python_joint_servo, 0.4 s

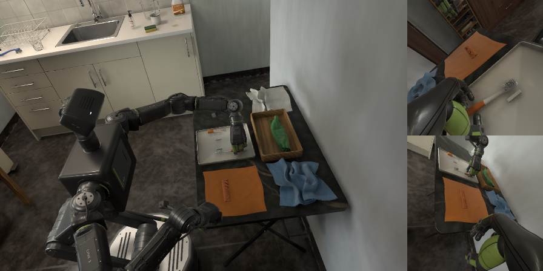R joints 79 70 -68 116 97 -66 -9, 429 -227 119, 0 0 -100, 58 81 0, 28, tips 15 25 125, 24 68 126, 6 68 125, -10 40 66, -21 39 59. L joints 76 40 -74 58 113 -81 -78, 558 237 9, -1 1 -100, 3 100 1, 16, tips 17 -25 106, 17 -69 108, 6 -44 74, -10 -40 66, -21 -39 60. Torso joints 255. Base. Camera 546 -771 1029, -10 74 -66, 99 0 -15
right.servo_j([1.384, 1.222, -1.187, 2.031, 1.701, -1.146, -0.164])
right.gripper.move(0.028)
right.move_thumb(0.015, 0.025, 0.125)
right.move_index(0.024, 0.068, 0.126)
right.move_middle(0.006, 0.068, 0.125)
right.move_ring(-0.010, 0.040, 0.066)
right.move_little(-0.021, 0.039, 0.059)
left.servo_j([1.327, 0.690, -1.299, 1.015, 1.971, -1.415, -1.353])
left.gripper.move(0.016)
left.move_thumb(0.017, -0.025, 0.106)
left.move_index(0.017, -0.069, 0.108)
left.move_middle(0.006, -0.044, 0.074)
left.move_ring(-0.010, -0.040, 0.066)
left.move_little(-0.021, -0.039, 0.060)
torso.move(0.255)
base.move(0.000, 0.000, 0.000)

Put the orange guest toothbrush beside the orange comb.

right.move_middle(0.006, 0.068, 0.126)
right.move_ring(-0.010, 0.041, 0.065)
left.servo_j([1.309, 0.686, -1.298, 1.011, 1.966, -1.401, -1.363])
left.move_thumb(0.017, -0.026, 0.106)
left.move_little(-0.021, -0.040, 0.060)
